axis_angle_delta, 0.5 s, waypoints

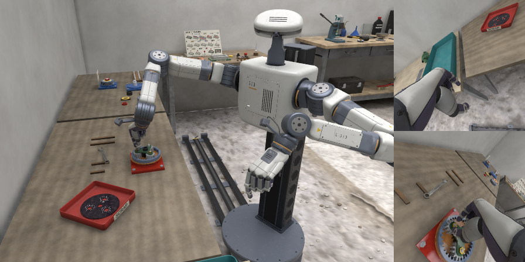R 543 -332 88, 0 0 -100, -21 -98 0, 7, tips 15 31 124, 15 63 125, 7 43 74, -10 40 66, -21 39 60. L 495 277 162, 0 0 -100, -99 17 0, 32, tips 15 -14 124, 15 -79 126, 6 -43 74, -9 -40 66, -21 -39 60. Base. Camera 1109 682 705, -61 -67 -44, -74 67 -1

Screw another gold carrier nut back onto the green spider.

right position: 0.0 -0.1 0.1; rotation: 0.01 0.00 1.00 66.4; gripper: 0.7; thumb: 0.0 0.0 0.0; index: 0.0 -0.1 -0.1; middle: 0.0 0.0 0.0; ring: 0.0 0.0 0.0; little: 0.0 0.0 0.0
left position: 0.0 0.0 0.0; rotation: 0.98 -0.20 0.07 0.1; gripper: 3.2; thumb: 0.0 0.1 0.0; index: 0.0 0.0 0.0; middle: 0.0 0.0 0.0; ring: 0.0 0.0 0.0; little: 0.0 0.0 0.0
base: 0.0 0.0 0.0
